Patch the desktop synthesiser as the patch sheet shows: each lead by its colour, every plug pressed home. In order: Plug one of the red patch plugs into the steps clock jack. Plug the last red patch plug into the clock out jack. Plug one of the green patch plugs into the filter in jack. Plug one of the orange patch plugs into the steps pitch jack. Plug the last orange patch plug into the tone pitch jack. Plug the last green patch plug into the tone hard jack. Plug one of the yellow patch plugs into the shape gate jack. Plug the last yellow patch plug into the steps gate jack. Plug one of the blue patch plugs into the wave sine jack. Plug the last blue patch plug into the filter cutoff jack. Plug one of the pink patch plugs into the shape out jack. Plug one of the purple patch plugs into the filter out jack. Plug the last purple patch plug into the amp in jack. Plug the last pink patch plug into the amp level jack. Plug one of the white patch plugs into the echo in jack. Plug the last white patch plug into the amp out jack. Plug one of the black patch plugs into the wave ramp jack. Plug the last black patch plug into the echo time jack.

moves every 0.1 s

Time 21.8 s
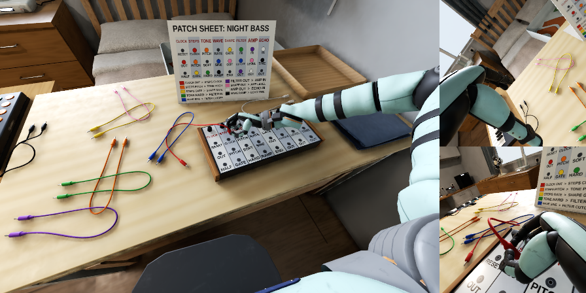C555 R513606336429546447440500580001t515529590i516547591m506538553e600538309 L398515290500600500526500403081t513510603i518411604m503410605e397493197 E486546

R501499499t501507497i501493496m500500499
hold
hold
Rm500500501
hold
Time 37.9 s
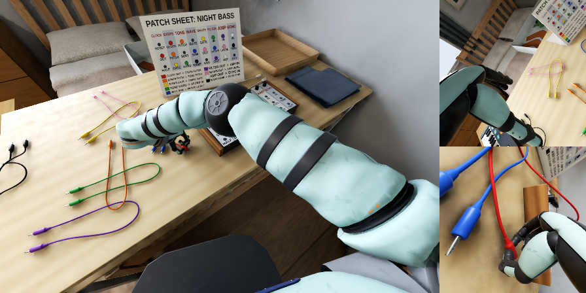C555 R476626332546587480540500592001t515528590i515548591m505536554e509549303 L398515290500600500526500403081t513510603i518411604m503410605e398493197 E486546

R504476500501498503500t501510495i502490495
R504466500503496508500t501509495i502491495m500501499
R506461500505493513500t501511494i502489493m500501499
R507460499507490519500t501513493i502488492
R508459499507488524500t502514492i502486491e555469521
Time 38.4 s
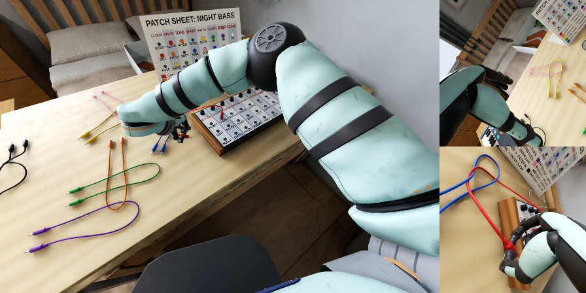C555 R478608333524597493527500596001t514529590i518547592m505538552e524531312 L398515290500600500526500403081t513510603i518411604m503410605e398493197 E486546

R509459500506487525500t503516491i501485489e561477518
R510460502505487525500t503517490i502483488
R512461503504488526500
R517465505502488526500
R523471509501487526500
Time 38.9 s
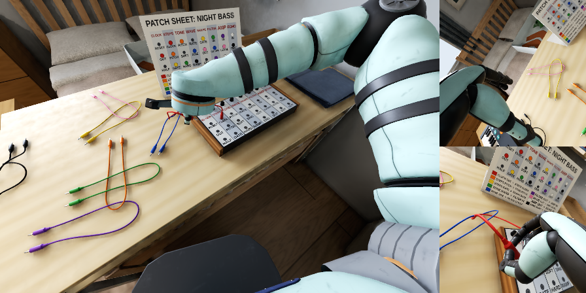C555 R483587335475597500503500600001t515529590i516547591m505538552e560523319 L398515290500600500526500403081t513510603i518411604m503410605e398493197 E486546

R530480513500487526500
R535493516499488526500
R536507516498488526500
R533519515496487526500
R527528513495487526500
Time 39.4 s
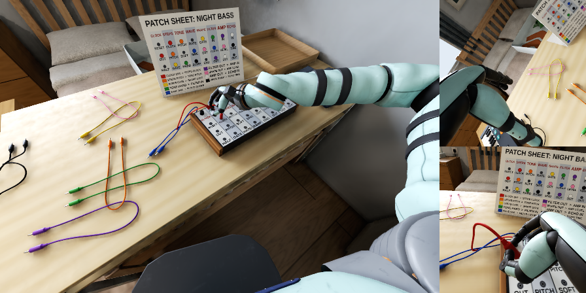C555 R498589344435574485478500598001t514529590i516547591m505538552e599539310 L397515290500600500526500403081t513510603i518411604m503410605e397493197 E486546

R519535509494487527500
R513536506494489524500
R509531505495492518500
R506524503496495511500
R503517500
